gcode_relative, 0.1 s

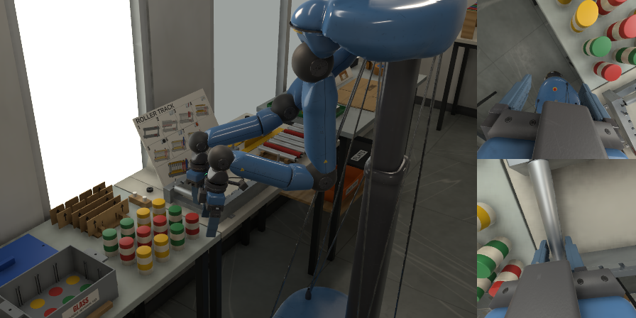R 479 170 55, 0 0 -100, -12 -99 0, 33. L 302 402 148, 13 11 -99, 64 -77 0, 94. Base. Camera -411 1544 1081, 42 -78 -47, -88 -48 2

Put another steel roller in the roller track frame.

G4 P0
